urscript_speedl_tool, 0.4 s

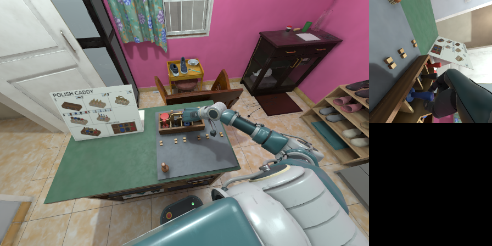R 16 589 443, -15 81 57, -98 -5 -19, 6, tips 15 33 124, 15 63 125, 7 45 63, -10 42 56, -22 42 51. Base. Head -22 55. Camera 700, 0 82 57, 100 0 0

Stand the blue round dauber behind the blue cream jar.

speedl(in_tool([0.001, 0.001, 0.000, 0.00, 0.00, 0.00]), a=5)
rq_move(232)
set_thumb([-0.001, -0.029, 0.007])
set_index([-0.002, 0.027, 0.007])
set_middle([0.000, 0.000, 0.000])
set_ring([0.000, 0.000, 0.000])
set_little([0.000, 0.000, 0.000])
set_base([0.000, 0.000, 0.000])
set_head([0.00, 0.00])
